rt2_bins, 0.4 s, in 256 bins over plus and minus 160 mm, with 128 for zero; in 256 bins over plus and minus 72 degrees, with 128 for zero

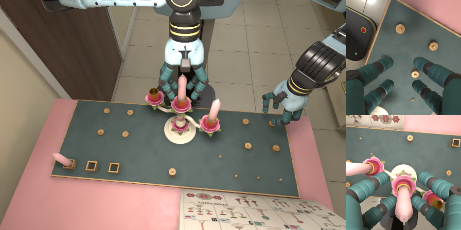R 480 -12 277, 31 3 -95, 9 -100 0, 37, tips 18 -27 132, 19 26 131, -19 19 128, -19 -18 128. L 446 275 143, 0 0 -100, 90 44 0, 26, tips 19 21 131, 19 -21 131, -19 -21 131, -19 21 131. Base. Camera 783 -6 696, -48 -5 -87, -9 100 -1

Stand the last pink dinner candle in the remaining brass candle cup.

0 116 127 132 128 128 128 167 128 128 128 128 128 128 128 133 130 128 122 130 128 128 128 128 128 128 196 128 128 128 128 128 128 128 128 128 128 128 128 128 128 128
